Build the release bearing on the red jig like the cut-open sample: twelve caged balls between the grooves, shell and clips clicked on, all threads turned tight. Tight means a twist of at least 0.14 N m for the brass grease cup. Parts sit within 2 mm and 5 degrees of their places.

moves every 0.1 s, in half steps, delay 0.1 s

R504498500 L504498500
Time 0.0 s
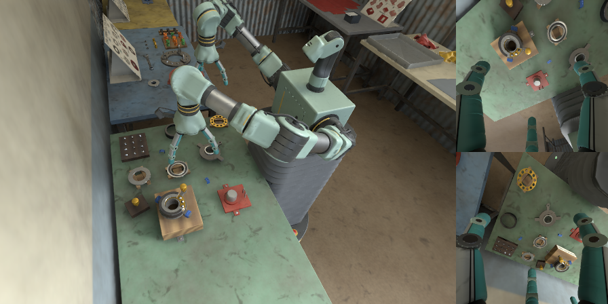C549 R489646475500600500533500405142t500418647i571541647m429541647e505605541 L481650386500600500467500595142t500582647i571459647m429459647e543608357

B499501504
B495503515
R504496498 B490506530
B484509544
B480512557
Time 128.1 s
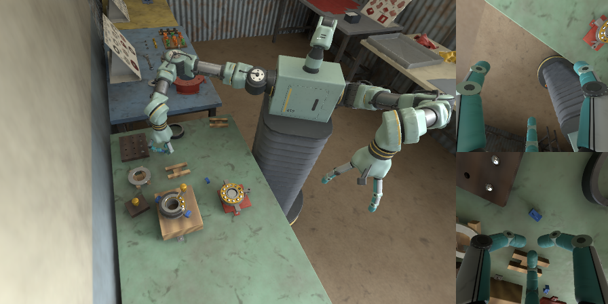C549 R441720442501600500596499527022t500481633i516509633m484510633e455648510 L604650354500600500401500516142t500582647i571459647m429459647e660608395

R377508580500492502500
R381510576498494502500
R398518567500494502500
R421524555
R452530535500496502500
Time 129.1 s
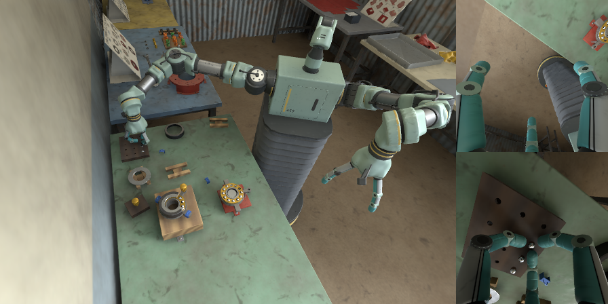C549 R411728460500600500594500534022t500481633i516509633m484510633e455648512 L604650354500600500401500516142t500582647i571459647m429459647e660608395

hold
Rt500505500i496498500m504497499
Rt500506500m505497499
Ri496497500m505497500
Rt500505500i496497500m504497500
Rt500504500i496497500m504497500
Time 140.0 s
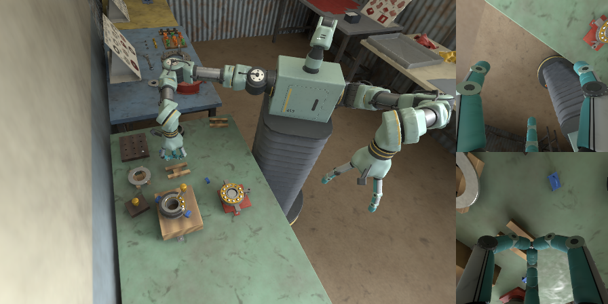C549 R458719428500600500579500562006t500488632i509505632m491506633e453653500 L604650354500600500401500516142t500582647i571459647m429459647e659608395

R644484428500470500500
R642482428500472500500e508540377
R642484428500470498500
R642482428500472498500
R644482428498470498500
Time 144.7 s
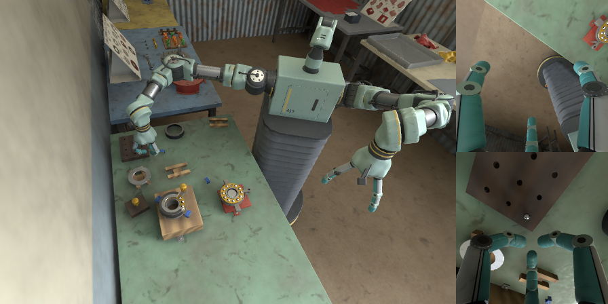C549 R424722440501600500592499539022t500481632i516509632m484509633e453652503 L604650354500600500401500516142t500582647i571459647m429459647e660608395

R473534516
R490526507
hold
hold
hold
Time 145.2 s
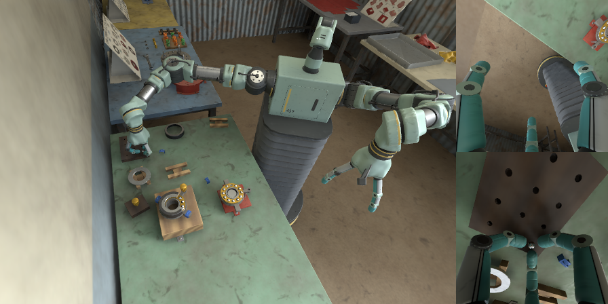C549 R417728443500600500594500534022t500481632i516509632m484509633e453653502 L604650354500600500401500516142t500582647i571459647m429459647e660608395

hold
Rt500505500i497498500m504498500
Ri496498500m505497500
Rt500505500i496498500
Rt500504500i496498500m505497500
Rt500504500i496498500m505497500
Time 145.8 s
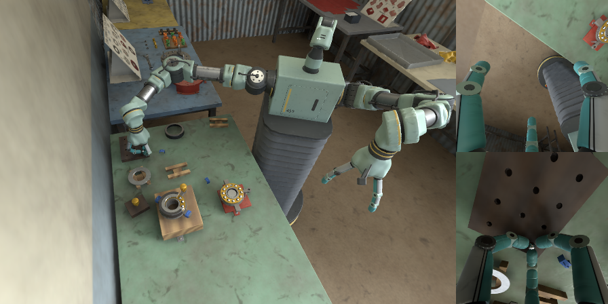C549 R417729443500600500594500534013t500486632i513507632m488507633e453653502 L604650354500600500401500516142t500582647i571459647m429459647e660608395

Rt500502500i496498500m500500499
Rt500499500i496498500
Rt500501499i499499499m503498498
Rt500504498i497498497m507496497
Rt500505497i496498496m508495496
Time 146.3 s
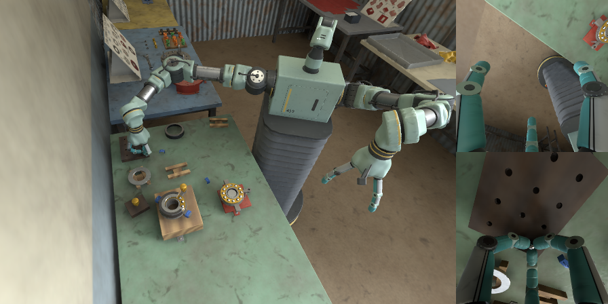C549 R417729443500600500594500534008t500488633i509506633m489507633e453653502 L604650354500600500401500516142t500582647i571459647m429459647e660608395

R502494502m506496497
R504482502
R510468499500498500500
R533458488500490500500
R560458474500478500500
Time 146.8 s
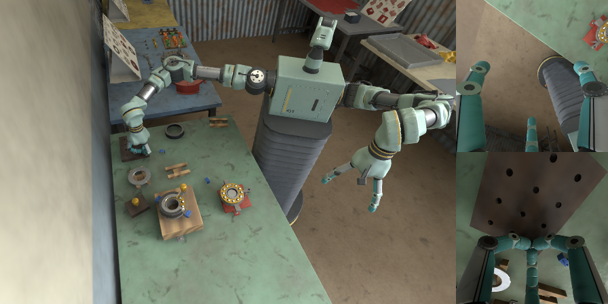C549 R417727443500600500594500534006t500489632i509505632m490506633e453653503 L604650354500600500401500516142t500582647i571459647m429459647e659608395

R592464460500466500500
R613472450500458500500
R627478443500454500500
R634482441500452498500
R636484439500450498500
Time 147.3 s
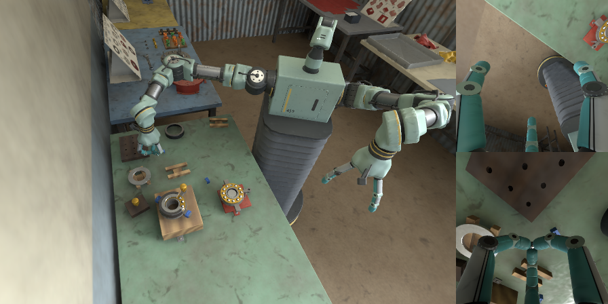C549 R433721436500600500585500552006t500489632i510505632m491506633e453652503 L604650354500600500401500516142t500582647i571459647m429459647e660608395

R636484439500450498500
R636484439498450500500
R636484439498450500500
R636484439498450500500e500536414
R636482439500450500500e504534404
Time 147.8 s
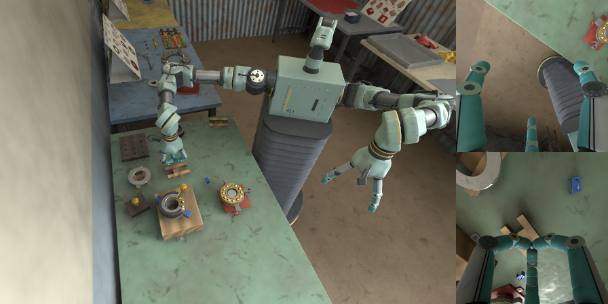C549 R459718424500600500564500577006t500489632i510505632m491506633e452657494 L604650354500600500401500516142t500582647i571459647m429459647e659608395

R636482439500450500500
R636482439500450500500
R636484439500450500500
R636484439500450498500
R636484439500450498500
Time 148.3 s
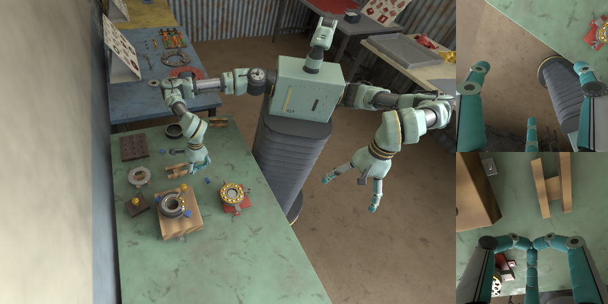C549 R484716412500600500535500594006t500489632i510505632m491506633e454663475 L604650354500600500401500516142t500582647i571459647m429459647e659608395

R636484439500450498500
R632484441500452500500
R625490444500456500500
R603504455500464500500
R578520469500472500500
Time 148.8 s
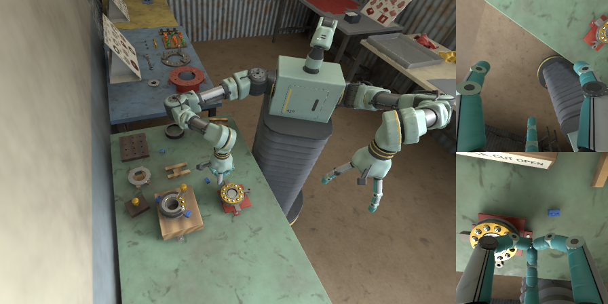C549 R510714400500600500503500600006t500489632i510505632m491506633e462666451 L604650354500600500401500516142t500582647i571459647m429459647e659608395

R547530483
R524532492
hold
R504512502
hold
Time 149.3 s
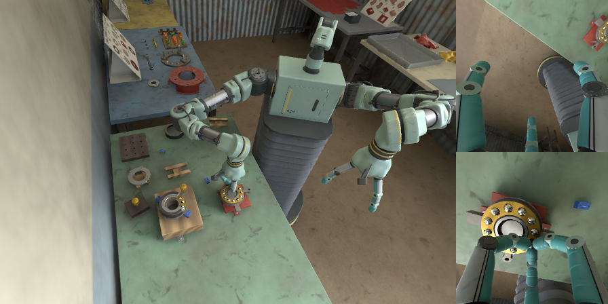C549 R519718395500600501491499600006t500489632i510505632m491506633e468669442 L604650354500600500401500516142t500582647i571459647m429459647e659608395

R502500502498500500500
hold
hold
hold
Rt500502499i498499499m502498498
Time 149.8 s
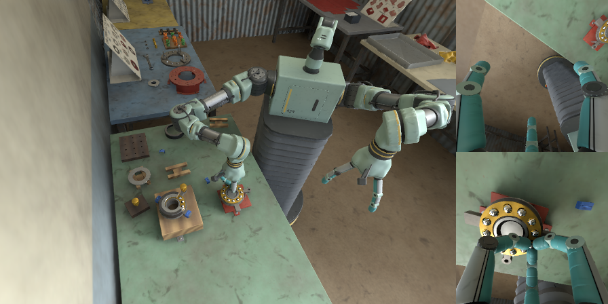C549 R519719395500600500491500600006t500489632i510505632m491506633e468670442 L604650354500600500401500516142t500582647i571459647m429459647e659608395

Rt500499500i499500500m501500500
Rt500498500i501501500m499501500
Rt500497500i503502500m498501500
Rt500496500i504502500m495503500
Rt500494500i506503500m494503500
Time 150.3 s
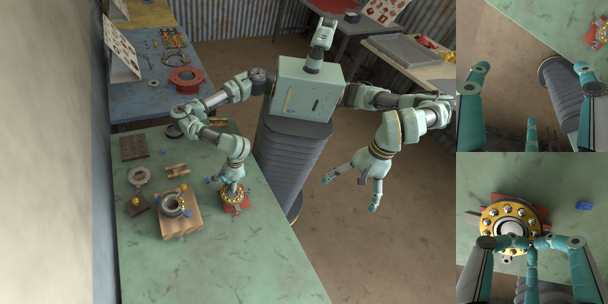C549 R519719395500600500491500600010t500486632i511506632m489507633e468670442 L604650354500600500401500516142t500582647i571459647m429459647e659608395

hold
hold
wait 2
R502488502
R502470502
R502454502m500500499
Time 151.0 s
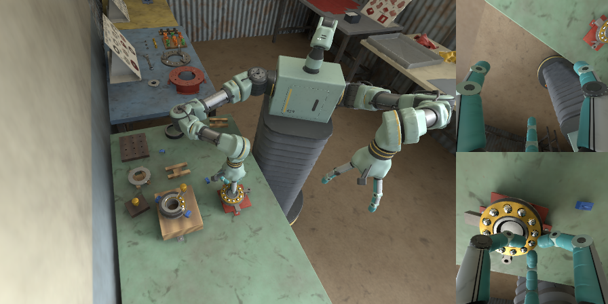C549 R519719395500600500491500600021t500481632i516509632m484509633e468670442 L604650354500600500401500516142t500582647i571459647m429459647e659608395

R502446502
R502452502
hold
hold
hold
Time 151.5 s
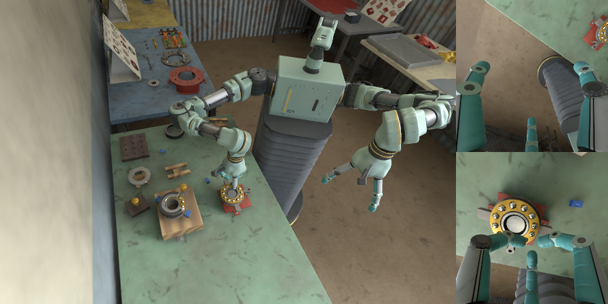C549 R519711395500600499491501600021t500481632i516509632m484509632e467665441 L604650354500600500401500516142t500582647i571459647m429459647e659608395

hold
hold
Rt500498503i502502503m497501503
Rt500485511i514508511m486508511
Rt500464516i534520517m466519517
Rt500447511i547527511m453527511
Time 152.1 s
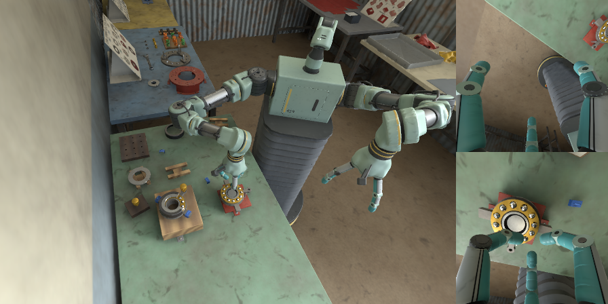C549 R519711395500600500491500600040t500472640i524514640m476514640e467664441 L604650354500600500401500516142t500582647i571459647m429459647e659608395

Rt500455503i541524503m459524503
Rt500472497
hold
hold
Rt500499500
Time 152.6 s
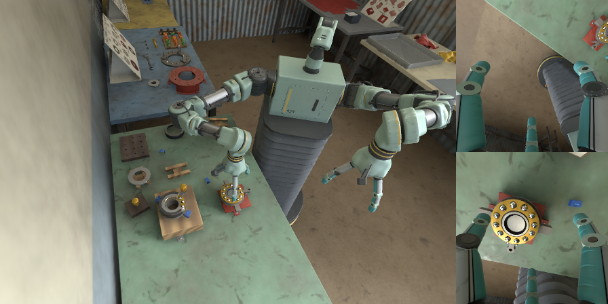C549 R519711395500600500491500600142t500418646i571541647m429541647e468664441 L604650354500600500401500516142t500582647i571459647m429459647e659608395

R492490503t500513500i493496499m507496499
R474480506500504500500i490494499m510494499
R445466510500510500500t500511499i491495499m509495499
R413452514500516500500t500507500i491494500m509495500
R385442518500520500500t500505500i496497500m504498500
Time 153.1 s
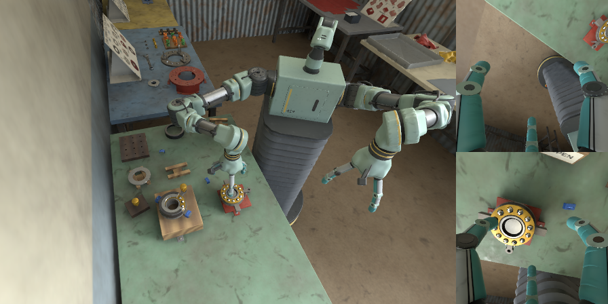C549 R515708396500600500493500600123t500432646i560535646m440535647e466663443 L604650354500600500401500516142t500582647i571459647m429459647e659608395

R369440521500522500500t500505500i495497500m504498500
R359448523500524500500t500502500i499500500m500500499
R353460524500526500500t500502501i488494501m511493501
R349474524500526502500t500498500i498499500m502499500
R347486524500526502500t500504500i492495500m508495500
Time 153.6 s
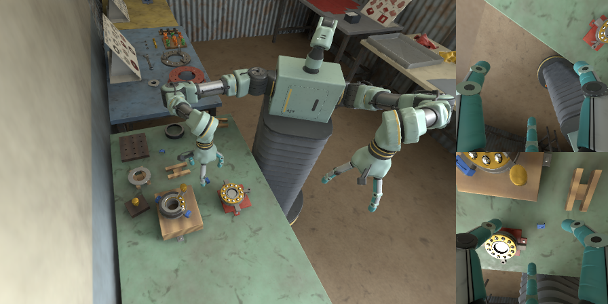C549 R489699399501600500509500600105t500437647i551530647m448530647e458656459 L604650354500600500401500516142t500582647i571459647m429459647e659608395

R345494524500526502500t500501499i504502499m497502499
R345502524500526502500
R347512524500526502500t500499500
R351526524500526502500i502501500
R355540524500526502500
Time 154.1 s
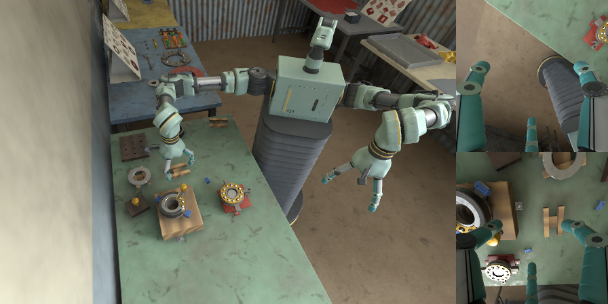C549 R459699403501600500526500597108t500438646i553531646m447531646e454654472 L604650354500600500401500516142t500582647i571459647m429459647e660608395

R357554524500526502500
R361562523500524502500
R367564521500524502500
R383558520500520502500
R405546516498516502500
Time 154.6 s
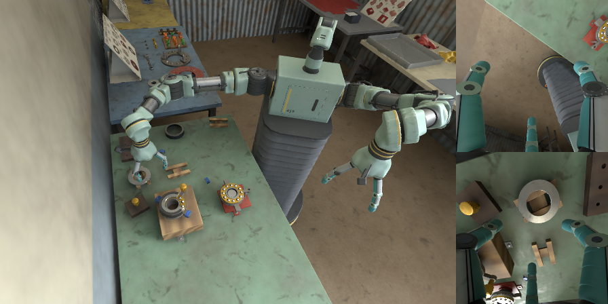C549 R431710407501600500541499591108t500438647i554531646m446531646e454656474 L604650354500600500401500516142t500582647i571459647m429459647e660608395

R435532512498510502500
R464516506498506502500
hold
hold
hold
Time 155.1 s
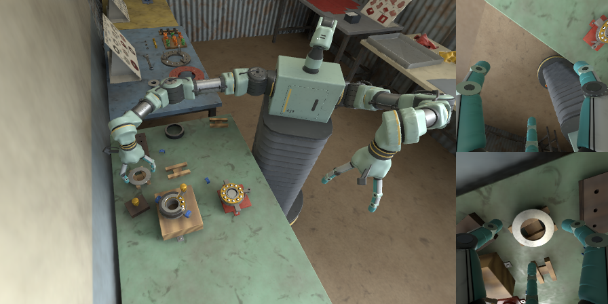C549 R420716408500600500547500588108t500438647i554531646m446531646e455658471 L604650354500600500401500516142t500582647i571459647m429459647e660608395

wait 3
R504510504
R504524506
R505540508
R504550506
R504548504
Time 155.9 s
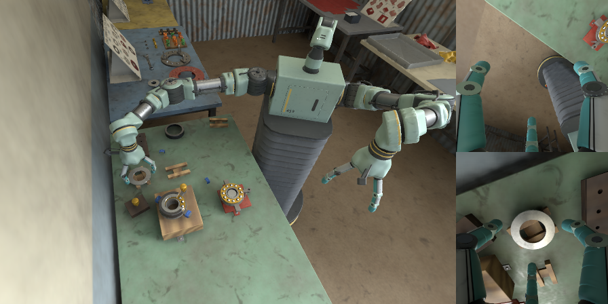C549 R421719409500600500547500588108t500438647i554531646m446531646e455659471 L604650354500600500401500516142t500582647i571459647m429459647e660608395

R504542502
R502526502
hold
R502502502
hold
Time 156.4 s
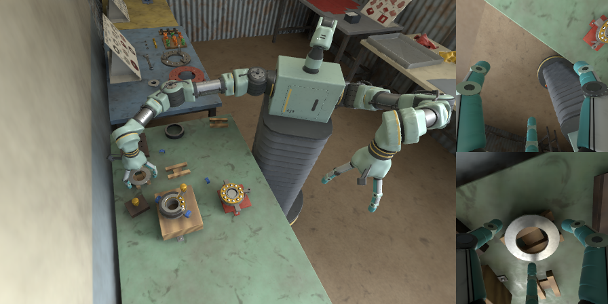C549 R421727409500600500547500588108t500438647i554531646m446531646e455662471 L604650354500600500401500516142t500582647i571459647m429459647e660608395

hold
Rt500506500i495497500m505497500
hold
Rm505497500
Ri495497500m505497500
Ri495497500m505497500
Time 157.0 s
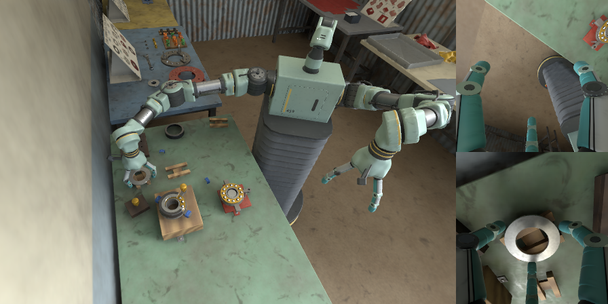C549 R421727409500600500547500588098t500443647i550529646m451528646e455662471 L604650354500600500401500516142t500582647i571459647m429459647e660608395

Rt500501500m505497500
Rt500503500i500500501m505497500
Rt500504500i500501500m501500500
Rt500504500
Rt500502500i495497500m505498500
Rt500506499i488493499m512493499
Rt500512499i482489498m519489498
R506486502t500513499i481489497m519489497
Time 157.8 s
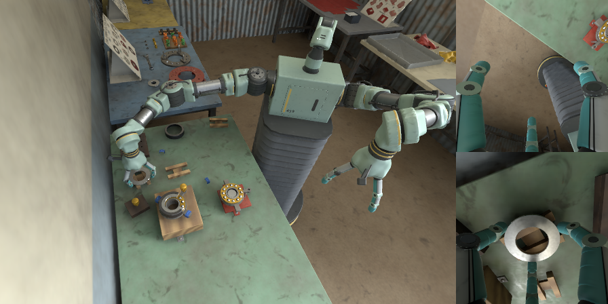C549 R421727409500600500547500588089t500446646i546527647m456526646e455662471 L604650354500600500401500516142t500582647i571459647m429459647e660608395

R510470501i482490498
R528448496
R557428490
R589416482
R611410477 L504498504
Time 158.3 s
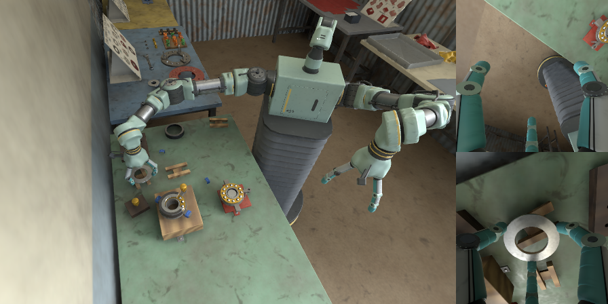C549 R425720408500600500547500588088t500446646i546526647m456525646e454660473 L604650354500600500401500516142t500582647i571459647m429459647e660608395

R625410474
R629412473
R634420471
R638430471
R644444468
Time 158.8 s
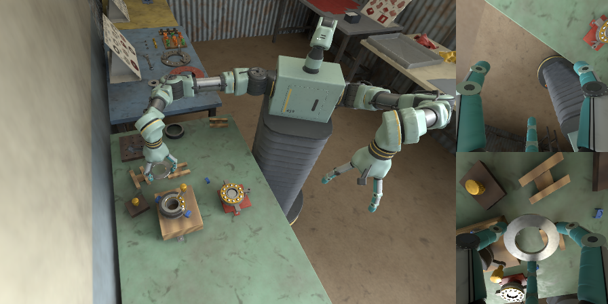C549 R448704402500600500547501588088t500446646i546526647m456525646e454656473 L604650354500600500401500516142t500582647i571459647m429459647e660608395

R648462468
R652476468i482491498m517489497
R654488468
R654496468
R654506468
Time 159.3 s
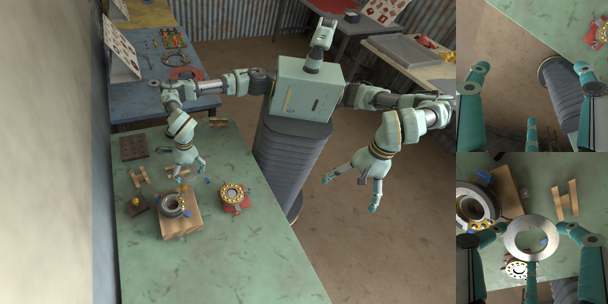C549 R477699396500600500547500588088t500446646i545526647m456524646e457655463 L604650354500600500401500516142t500582647i571459647m429459647e660608395

R652520468
R648534468
R644544470
R638552471
R621550476
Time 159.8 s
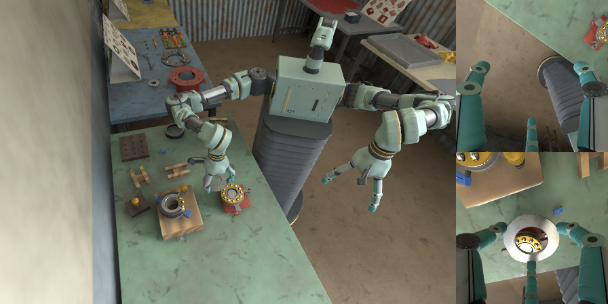C549 R505704389500600500547500588088t500446646i545526647m456524646e464660447 L604650354500600500401500516142t500582647i571459647m429459647e660608395

R597546482e550548437
R565534488
hold
hold
hold
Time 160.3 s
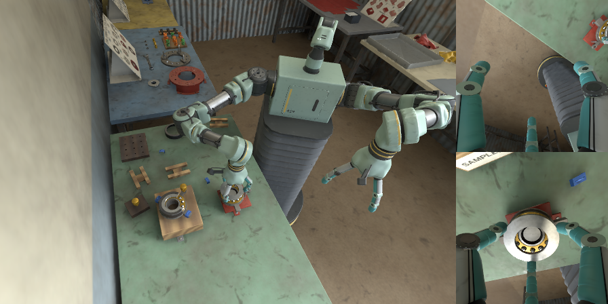C549 R520712386500600500547500588088t500446646i545526647m456524646e472668436 L604650354500600500401500516142t500582647i571459647m429459647e660607395

hold
Ri483490498m518490497
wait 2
R504504504
R506512504
R506518504
R504518504
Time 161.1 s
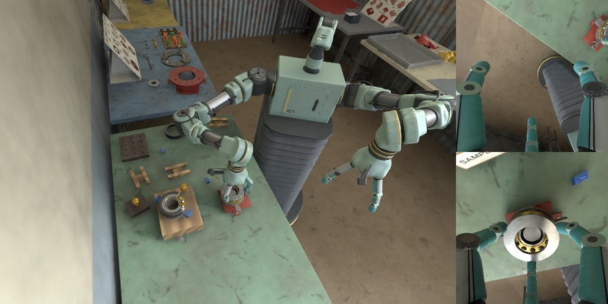C549 R520713386500600500547500588088t500446646i546526647m456525646e472669436 L604650354500600500401500516142t500582647i571459647m429459647e660608395

R502512502
R502506502
R502500502
hold
hold
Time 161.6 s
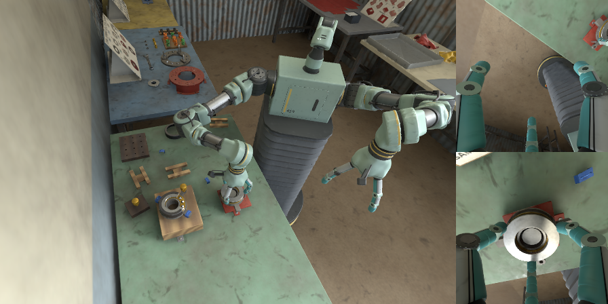C549 R521716386500600500547500588088t500446646i546526647m456525646e472671436 L604650354500600500401500516142t500582647i571459647m429459647e660608395

hold
hold
R502498502
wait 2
R502500502t500507500i491495500m509495499
Rt500499500i500500501m500500501
Rt500498500i501501500m499501500
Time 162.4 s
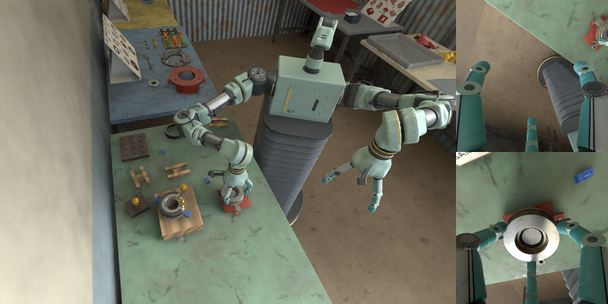C549 R521716386500600500547500588089t500446647i546526647m456525646e472671436 L604650354500600500401500516142t500582647i571459647m429459647e660608395

Rt500497500i502501500m498501500
Rt500497500i503502500m497502500
Rt500493500i506504500m492505500
Rt500493500i507505500m491506500
hold
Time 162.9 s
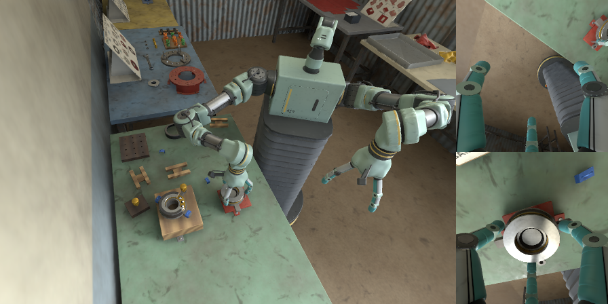C549 R521717386500600500547500588102t500439647i551529647m450529647e473671436 L604650354500600500401500516142t500582647i571459647m429459647e660608395

hold
hold
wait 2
R500486504
R500470506
R489456521
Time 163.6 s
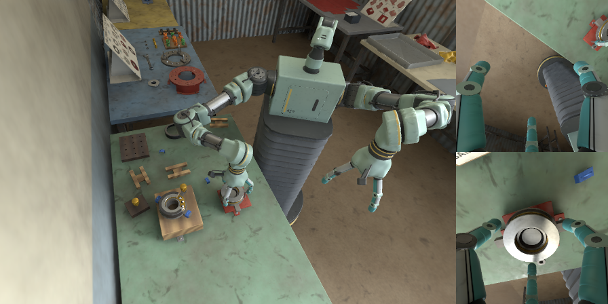C549 R521716386500600500547500588111t500436647i555532647m445532647e473671436 L604650354500600500401500516142t500582647i571459647m429459647e660608395

R471454544
R449460574
R428474599
R417486614
R410496624
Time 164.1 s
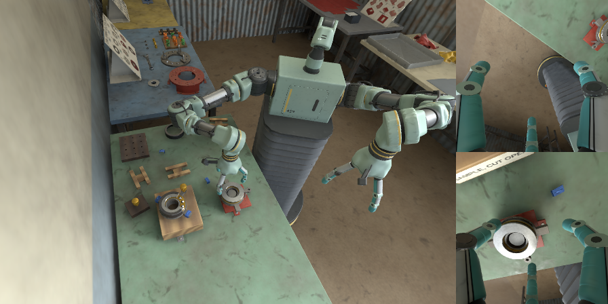C549 R513709397500600499547500588111t500436647i555532647m445532647e466666444 L604650354500600500401500516142t500582647i571459647m429459647e660608395

R410500626
R410502626
R410504626
R410506626
R410508626
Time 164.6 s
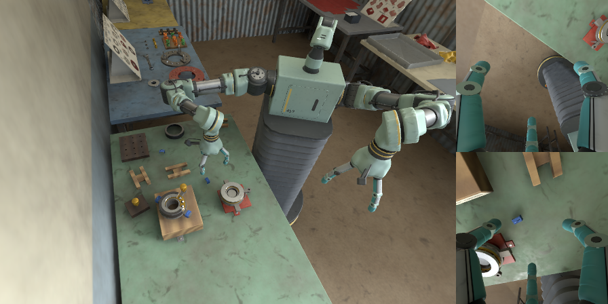C549 R495710420500600499547500588111t500436647i555532647m445532647e454662474 L604650354500600500401500516142t500582647i571459647m429459647e660608395

R410508626
R410508626
R410508626
R410508626
R410508626
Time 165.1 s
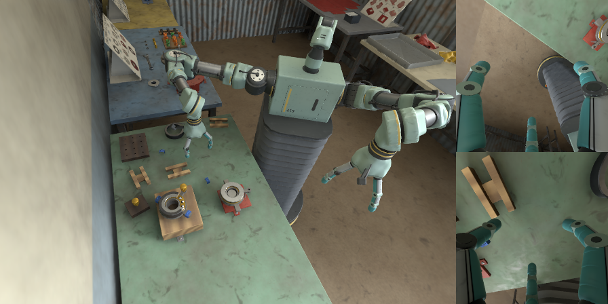C549 R477712444500600500547500588111t500436647i555532647m445532647e454648508 L604650354500600500401500516142t500582647i571459647m429459647e660608395

R410508626
R410510626e560446612
R410510626e559460596
R412508622
R421506609
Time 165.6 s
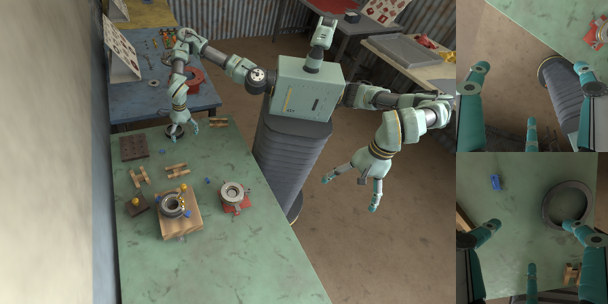C549 R459715468501600500547500588111t500436647i555532647m445532647e465635533 L604650354500600500401500516142t500582647i571459647m429459647e659608395

R438504590
R458502563
R478500538
hold
hold
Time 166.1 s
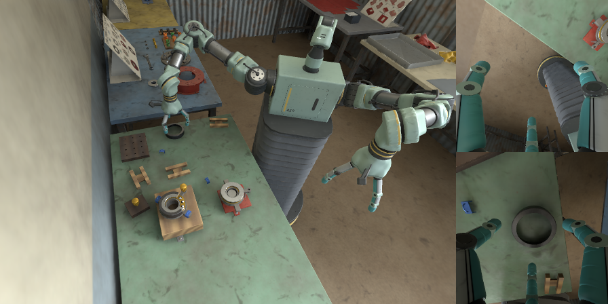C549 R449716482500600500547500588111t500436647i555532647m445532647e472631543 L604650354500600500401500516142t500582647i571459647m429459647e659608395

R500498502
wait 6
R502496500
hold
hold
R502496502
hold
hold
R504510504
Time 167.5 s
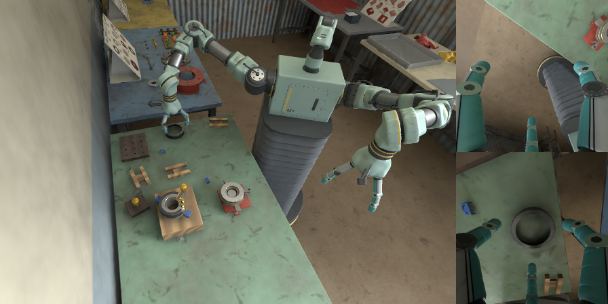C549 R448716482500600500547500588111t500436647i555532647m445532647e472631543 L604650354500600500401500516142t500582647i571459647m429459647e659608395

R506526506
R506544506
R504556506
R504554504e485528489
R504546502e485526487
